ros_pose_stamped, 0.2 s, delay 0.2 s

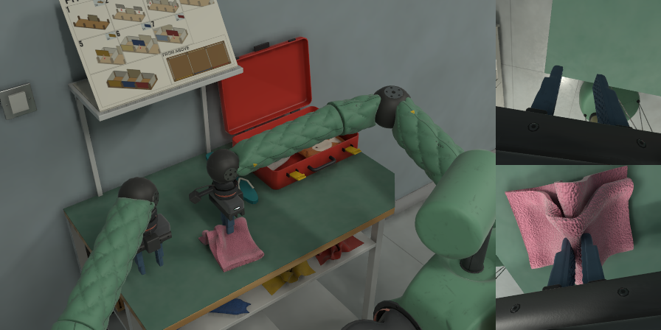R 693 169 868, 0 0 -100, 100 -2 0, 9. L 615 433 942, 0 0 -100, 1 -100 0, 37. Camera -408 791 1978, 69 -43 -58, -55 -83 -3
right_pose: {position: {x: 0.6928, y: 0.1687, z: 0.8683}, orientation: {x: 0.715, y: 0.699, z: -0.001, w: 0.001}}
right_gripper: {position: 0.0091}
left_pose: {position: {x: 0.6153, y: 0.4332, z: 0.9422}, orientation: {x: 1.000, y: 0.005, z: -0.001, w: 0.001}}
left_gripper: {position: 0.0371}

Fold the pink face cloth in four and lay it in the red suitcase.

right_pose: {position: {x: 0.6975, y: 0.1486, z: 0.9141}, orientation: {x: 0.709, y: 0.705, z: -0.003, w: 0.001}}
right_gripper: {position: 0.0046}
left_pose: {position: {x: 0.6157, y: 0.4334, z: 0.9419}, orientation: {x: 1.000, y: 0.005, z: -0.001, w: 0.001}}
